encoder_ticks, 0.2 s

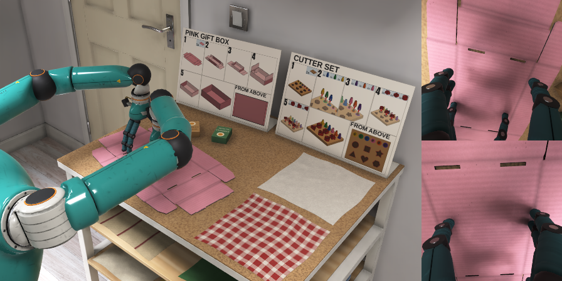R joints 121 41 -83 71 98 -86 -115, 600 -54 17, -1 -1 -100, -99 15 1, 126, tips 0 -76 145, 12 74 146, -12 74 147. L joints 121 39 -75 62 -87 95 50, 629 71 56, -1 2 -100, 100 0 -1, 126, tips 0 75 145, 12 -74 147, -12 -74 146. Torso joints 339. Base. Camera -267 -972 897, 65 54 -53, 64 -77 0
3427,2514,1104,2861,3164,1066,743,126,0,-76,145,12,74,146,-12,74,147,3425,2492,1197,2754,1064,3125,2615,126,0,75,145,12,-74,147,-12,-74,146,339,0,0,2048

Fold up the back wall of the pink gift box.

3424,2521,1104,2885,3163,1065,755,126,0,-73,146,12,74,147,-12,73,147,3425,2492,1197,2754,1064,3125,2615,126,0,75,145,12,-74,147,-12,-74,147,339,0,0,2048
